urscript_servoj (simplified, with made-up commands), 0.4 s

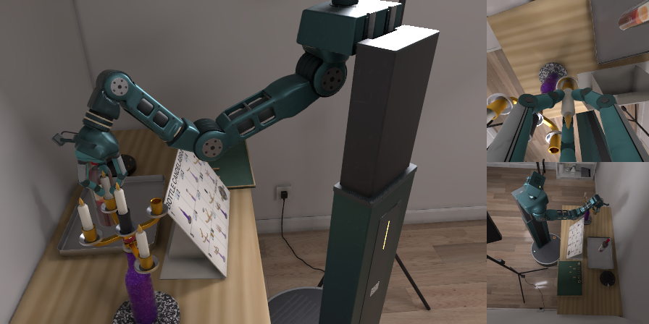R joints -67 62 78 18 -102 161, 278 543 360, 1 0 -100, 9 -100 0, 13, tips 0 -15 152, 13 8 152, -13 7 152. Torso joints 649. Base. Camera -511 856 901, 61 -59 -52, -70 -71 -2
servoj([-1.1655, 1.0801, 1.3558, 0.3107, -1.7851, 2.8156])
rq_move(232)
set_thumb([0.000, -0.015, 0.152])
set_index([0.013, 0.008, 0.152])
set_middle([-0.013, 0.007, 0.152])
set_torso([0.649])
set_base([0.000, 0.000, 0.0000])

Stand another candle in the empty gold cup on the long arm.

servoj([-1.1682, 1.0777, 1.3592, 0.2970, -1.7832, 2.8333])
rq_move(224)
set_thumb([0.000, -0.017, 0.152])
set_index([0.016, 0.009, 0.153])
set_middle([-0.015, 0.009, 0.153])
